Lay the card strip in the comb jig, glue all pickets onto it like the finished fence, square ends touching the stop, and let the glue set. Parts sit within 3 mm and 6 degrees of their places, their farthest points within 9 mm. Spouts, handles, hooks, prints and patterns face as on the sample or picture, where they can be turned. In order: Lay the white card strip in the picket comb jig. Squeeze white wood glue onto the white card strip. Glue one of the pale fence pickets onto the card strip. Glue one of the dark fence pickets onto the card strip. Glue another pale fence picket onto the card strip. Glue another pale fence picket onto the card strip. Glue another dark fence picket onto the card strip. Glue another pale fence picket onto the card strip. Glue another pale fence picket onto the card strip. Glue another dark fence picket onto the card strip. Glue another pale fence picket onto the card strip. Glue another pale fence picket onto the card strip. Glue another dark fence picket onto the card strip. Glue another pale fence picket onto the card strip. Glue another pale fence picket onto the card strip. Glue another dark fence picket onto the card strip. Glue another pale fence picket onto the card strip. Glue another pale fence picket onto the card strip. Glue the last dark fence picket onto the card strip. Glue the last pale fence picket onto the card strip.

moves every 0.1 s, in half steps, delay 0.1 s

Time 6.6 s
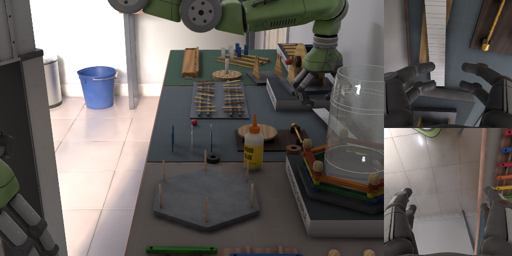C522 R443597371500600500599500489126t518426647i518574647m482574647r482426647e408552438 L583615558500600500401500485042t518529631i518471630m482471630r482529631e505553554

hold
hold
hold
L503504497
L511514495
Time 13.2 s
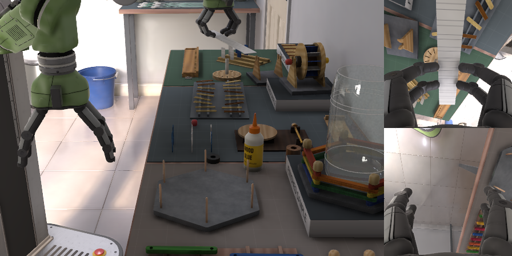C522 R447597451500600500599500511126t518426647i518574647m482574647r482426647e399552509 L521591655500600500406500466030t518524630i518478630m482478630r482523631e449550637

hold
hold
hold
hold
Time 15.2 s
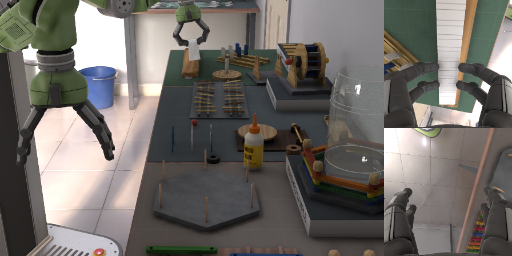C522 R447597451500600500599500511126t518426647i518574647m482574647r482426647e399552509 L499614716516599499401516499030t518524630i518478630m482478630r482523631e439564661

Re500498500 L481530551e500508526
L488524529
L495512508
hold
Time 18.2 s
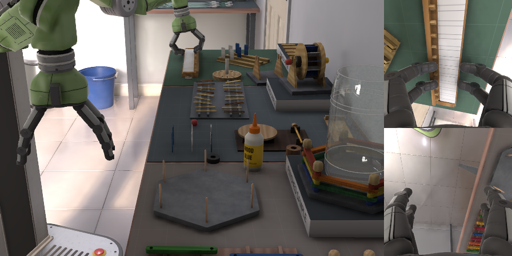C522 R447597451500600500599500511126t518426647i518574647m482574647r482426647e399552509 L497624729517599500401517500037t518527630i518474631m482474631r482527631e440565667

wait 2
L498496498
L498490492
L499486482
L499488456
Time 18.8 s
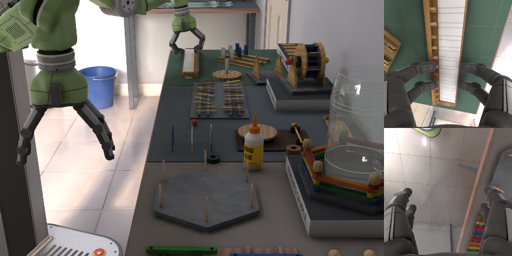C522 R447597451500600500599500511126t518426647i518574647m482574647r482426647e399552509 L497623727517599500401517500038t518527630i518473631m482473631r482527631e440565666

L498494430500502498500
L497500416
L497500422
L499506446
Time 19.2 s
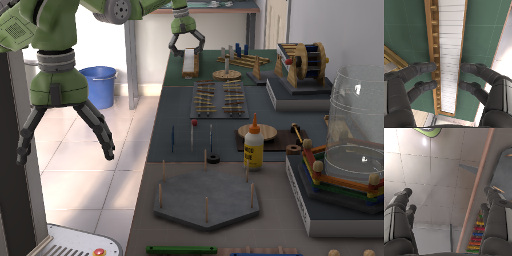C522 R447597451500600500599500511126t518426647i518574647m482574647r482426647e399552509 L497623712518598500402518501038t518527630i518473631m482473631r482527631e435570655

L498512472
L502510492
hold
L506498502
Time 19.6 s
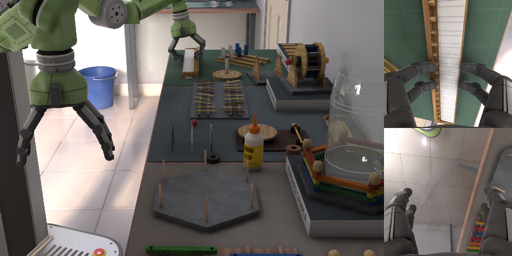C522 R447597451500600500599500511126t518426647i518574647m482574647r482426647e399552509 L498624709518598500402518501038t518527630i518473631m482473631r482527631e434571653

L506498500
hold
hold
hold
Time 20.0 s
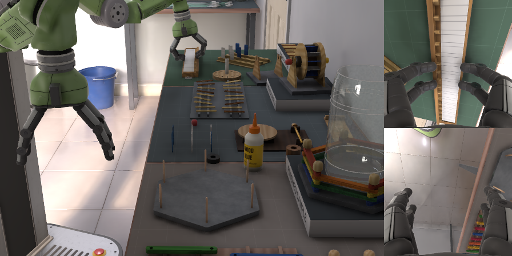C522 R447597451500600500599500511126t518426647i518574647m482574647r482426647e399552509 L499624708518598500402518501038t518527630i518473631m482473631r482527631e435571653

L500490496t500505500i500495500m500495500r500504499
L501480486t500508505i500490507m500490507r500510506
L509474459t500509508i500490508m500490508r500510508
L518476433502498498500
L524480408504496494500t500503503
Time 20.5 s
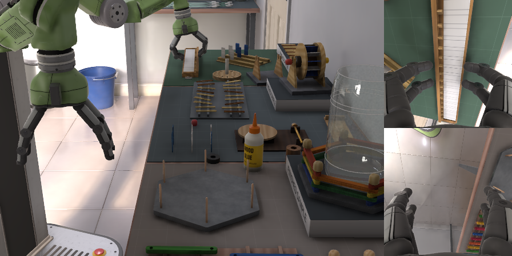C522 R447597451500600500599500511126t518426647i518574647m482574647r482426647e399552509 L500621703518598500402518501057t518536637i518463637m482463637r482537637e433571649

L525482394505494492500t500503502
L527484388505492488500t500501500
L527486388505490484500
L527488390505490480500
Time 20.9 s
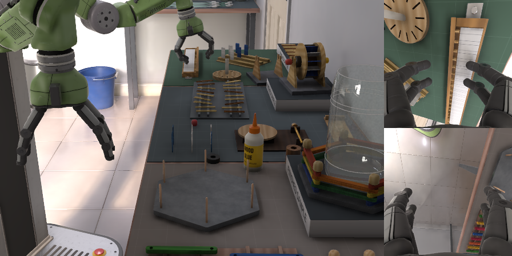C522 R447597451500600500599500511126t518426647i518574647m482574647r482426647e399552509 L506617681525597506403525497060t518538639i518462638m482462638r482538639e426573637

L527490390503490478500
L527490390498492474500
L525490390494492474500
L525492390490494475500
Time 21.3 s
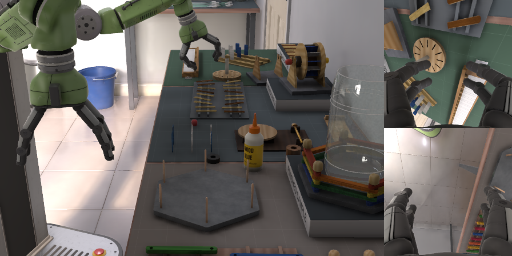C522 R447597451500600500599500511126t518426647i518574647m482574647r482426647e399552509 L513615658539591510409540491060t518538638i518462638m482462638r482538639e415575629

L523492390488494473500
L521492390484496473500
L521492390480496475500
L521492390476498475500
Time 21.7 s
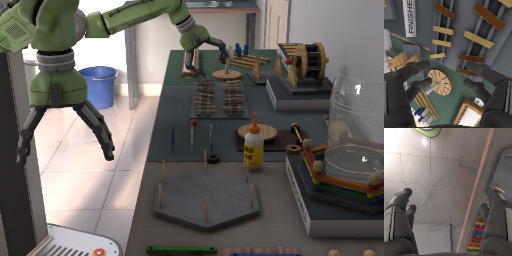C522 R447597451500600500599500511126t518426647i518574647m482574647r482426647e399552509 L518613635555583504418555483060t518538638i518462638m482462638r482538639e408576628

L519492391473500478500
L515492391471502480500
L513492391467502482500
L513490391463504482500
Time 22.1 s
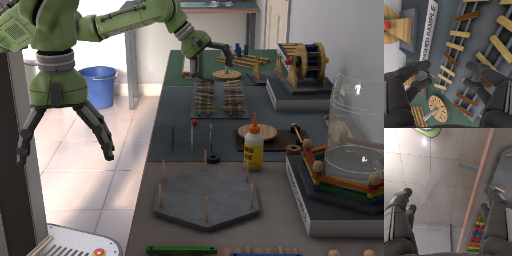C522 R447597451500600500599500511126t518426647i518574647m482574647r482426647e399552509 L522611612567574490427562471060t518538638i518462638m482462638r482538639e405577629

L511490391461506486500
L509492391459508491500
L509492391457508493500
L507492389456510495500
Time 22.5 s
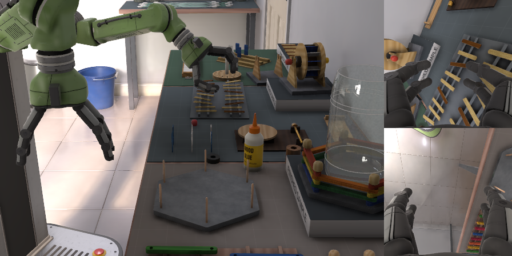C522 R447597451500600500599500511126t518426647i518574647m482574647r482426647e399552509 L525609588572562469431559457060t518538638i518462638m482462638r482538639e407578630

L505492389454512499500
L503492392452512505500
L501490392450514507500
L499492390451516511500
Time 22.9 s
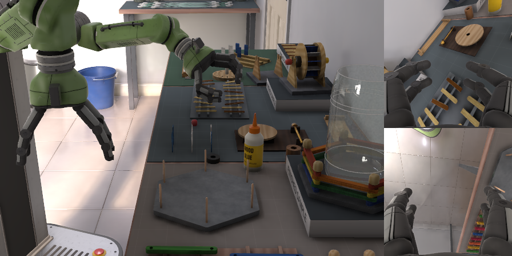C522 R447597451500600500599500511126t518426647i518574647m482574647r482426647e399552509 L526607564569549446428542445060t518538638i518462638m482462638r482538639e412580628

L501492390451518513500
L503494390455518517500
L503496390461518518500
L503498390469516516500
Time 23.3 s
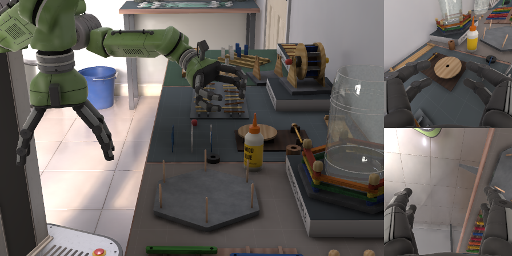C522 R447597451500600500599500511126t518426647i518574647m482574647r482426647e399552509 L525605540557534425418516444060t518538638i518462638m482462638r482538639e423580622

L505500389475512512500
L508506395484508507500
L508510407492504504500
L508514435
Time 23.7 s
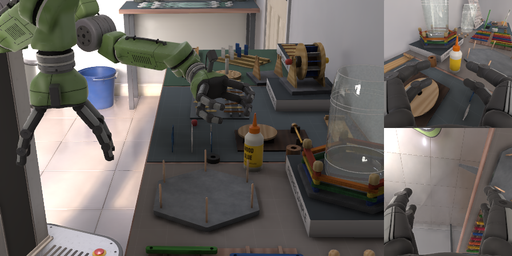C522 R447597451500600500599500511126t518426647i518574647m482574647r482426647e399552509 L526606517549526417414501449060t518538638i518462638m482462638r482538639e433579612

L508514463
L505510488
L502502498
hold
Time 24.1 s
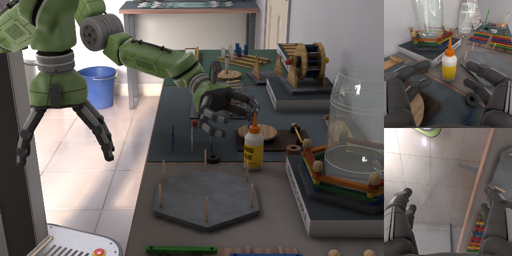C522 R447597451500600500599500511126t518426647i518574647m482574647r482426647e399552509 L527609509549526417414500450060t518538638i518462638m482462638r482538639e437577608

hold
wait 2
L500498504
L500498506
hold
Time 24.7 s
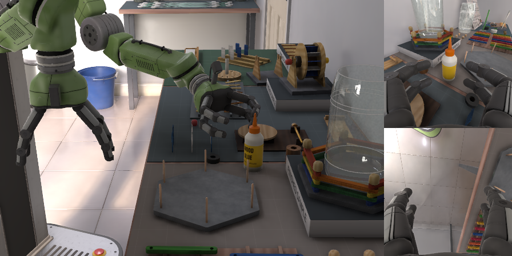C522 R447597451500600500599500511126t518426647i518574647m482574647r482426647e399552509 L527609510549526417414500450060t518538638i518462638m482462638r482538639e437577608

hold
hold
L505500490
L511502477
L517506459
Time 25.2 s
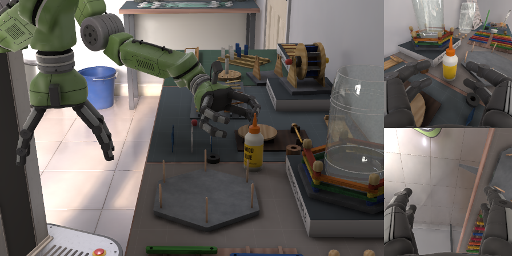C522 R447597451500600500599500511126t518426647i518574647m482574647r482426647e399552509 L528609508549526417414501450060t518538638i518462638m482462638r482538639e439577606

L523510450
L523510450
L519510459
L516508469
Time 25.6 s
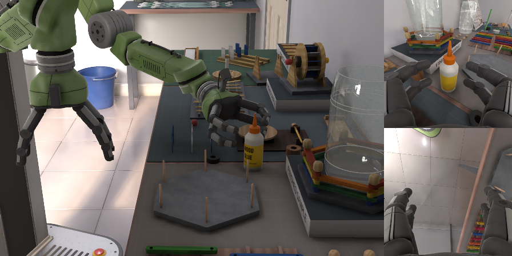C522 R447597451500600500599500511126t518426647i518574647m482574647r482426647e399552509 L533611498549526417414500450060t518538638i518462638m482462638r482538639e447572598

L513504479
L505502492
hold
L498498502
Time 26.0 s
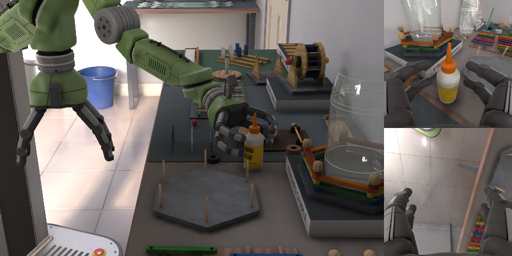C522 R447597451500600500599500511126t518426647i518574647m482574647r482426647e399552509 L535613494549526417414500450060t518538638i518462638m482462638r482538639e450569594

hold
Lt500498498i500503496m500503496r500497496
Lt500495493i500505493m500505493r500495493
Lt500495494i500505493m500505493r500495493
Li500504496m500504496r500496496
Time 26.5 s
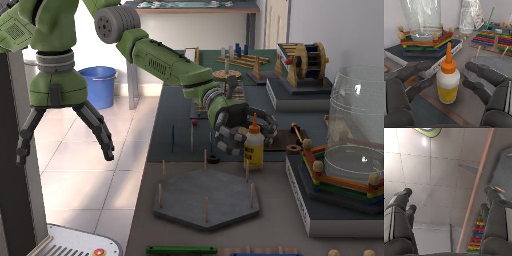C522 R447597451500600500599500511126t518426647i518574647m482574647r482426647e399552509 L535612494549526417414500450051t518534634i518467633m482466633r482534633e450569594

Li500504498m500505498r500496498
Lt500499499i500504500r500496500
Lt500498499i500505500m500505500r500495500
Lt500497499i500505500m500505500r500495500
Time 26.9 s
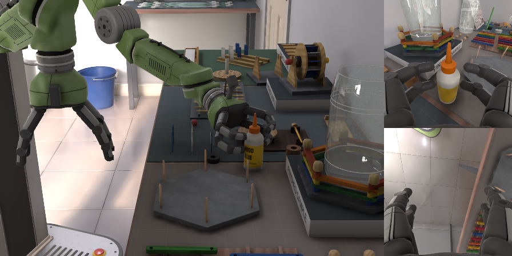C522 R447597451500600500599500511126t518426647i518574647m482574647r482426647e399552509 L535612494549526417414500450046t518532631i518471631m482471630r482529631e450569594

Lt500496500i500505500m500505500r500495500
Li500505500m500502500r500499500
Lt500495500i500505500m500499500
Lt500495500i500505500r500500499
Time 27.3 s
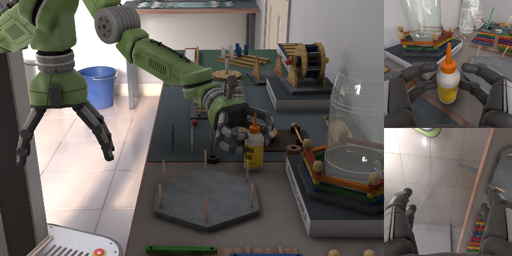C522 R447597451500600500599500511126t518426647i518574647m482574647r482426647e399552509 L535612494549526417414500450035t518528631i518477631m482474631r482526631e450569594

Lt500495500i500505500
Lt500496500i500505500
Lt500497500i500500499
Lt500497500i500499500
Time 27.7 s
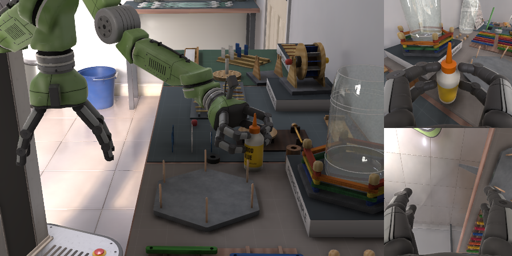C522 R447597451500600500599500511126t518426647i518574647m482574647r482426647e399552509 L535612494549526417414500450024t518522631i518482631m482473631r482527631e450569594

Lt500497500
hold
Lt500498500
Lt500501499i500504498m500504499r500496499
Lt500499497i500508496m500508497r500493497
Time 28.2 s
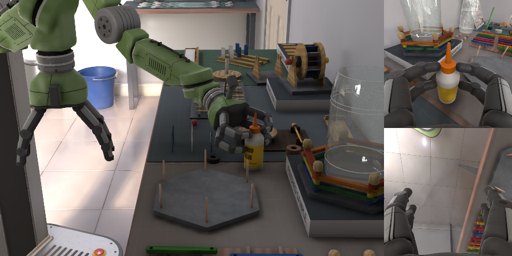C522 R447597451500600500599500511126t518426647i518574647m482574647r482426647e399552509 L535612494549526417414500450022t518519631i518481631m482473631r482527631e450569594

Lt500497497i500510495m500510496r500491496
Lt500496498i500507497m500508497r500491497
hold
hold
hold
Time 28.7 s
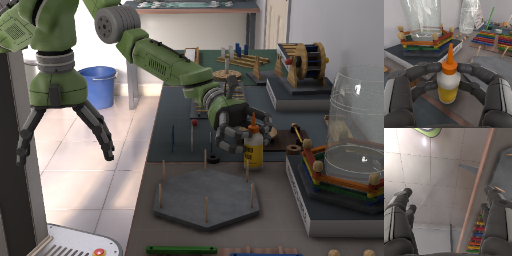C522 R447597451500600500599500511126t518426647i518574647m482574647r482426647e399552509 L535612494549526417414500450019t518519629i518484629m482476630r482525630e450569594

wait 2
L498490504498502500500
L498478504
L497462518i500505498
L494450540
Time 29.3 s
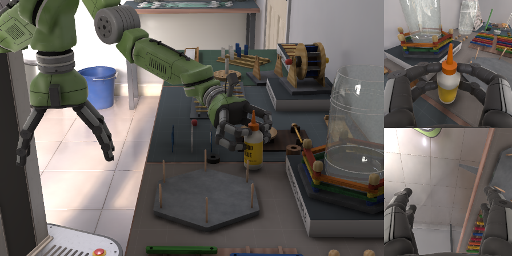C522 R447597451500600500599500511126t518426647i518574647m482574647r482426647e399552509 L535609495548526416413500450019t518519629i518484629m482476630r482525630e449570596

L488450569504498494500i500506498r500491497
L486456591509498487500t500496499i500507498m500509497r500489496
L482470605517498479500t500495498i500508497m500510496r500488495
L483476609522498469500i500509496m500511496
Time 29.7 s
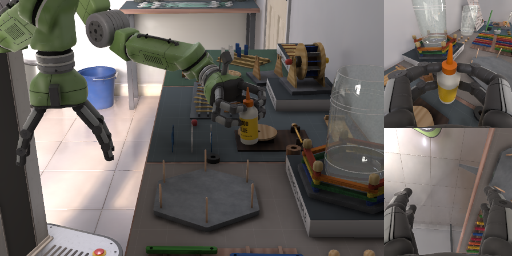C522 R447597451500600500599500511126t518426647i518574647m482574647r482426647e399552509 L533601512551527419414511450018t518518630i518484630m482476630r482525630e438575608

L483484609530498460500r500488495
L485490609537498454500
L485494609543498451500
L483496609547498451500
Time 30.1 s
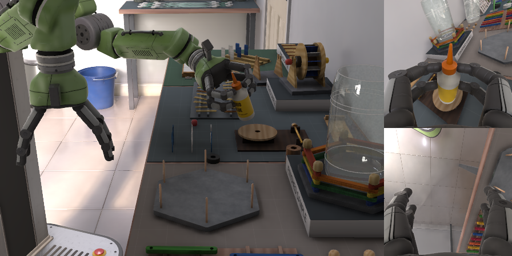C522 R447597451500600500599500511126t518426647i518574647m482574647r482426647e399552509 L530599535561530427424548456018t518518630i518484630m482476630r482525630e425580620

L483496611549498453500
L483498611551498457500
L483502611554500459500
L483502609554500461500
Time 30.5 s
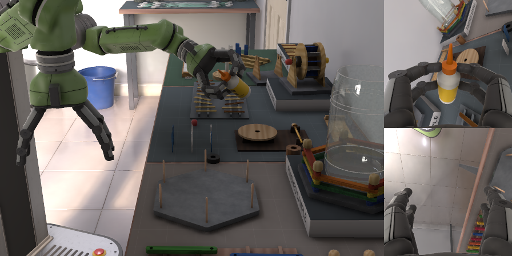C522 R447597451500600500599500511126t518426647i518574647m482574647r482426647e399552509 L527598558572534439445581480018t518518630i518484630m482476630r482525630e411581628

L483504609556502462500
L485504609558502466500
L485502609558502468500
L483502609560502470500
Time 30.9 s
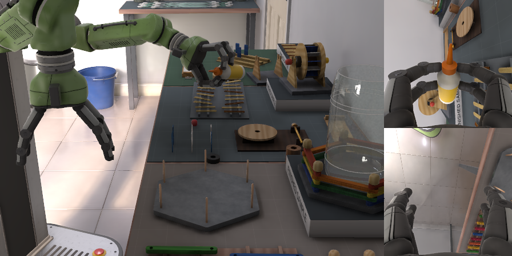C522 R447597451500600500599500511126t518426647i518574647m482574647r482426647e399552509 L524599581579537452466593516018t518518630i518484630m482476630r482525630e399580631

L483502611561502474500
L485504611561504476500
L485504609561506480500
L485504609563506482500
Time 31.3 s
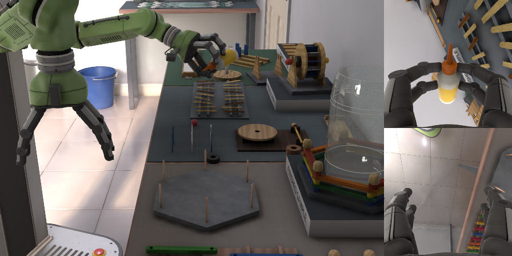C522 R447597451500600500599500511126t518426647i518574647m482574647r482426647e399552509 L520599604585541466482582555018t518518629i518484630m482476630r482525630e390579629

L485504611563506484500
L485504611563506488500
L483506611564506490500
L485508611564506492500
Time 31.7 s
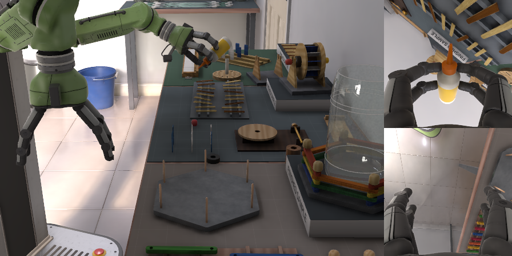C522 R447597451500600500599500511126t518426647i518574647m482574647r482426647e399552509 L517600627588545481492551586018t518518629i518484630m482476630r482525630e387579623

L485510609562508496500
L485510611560508498500
L485512611550506499500
L485518611538506502500
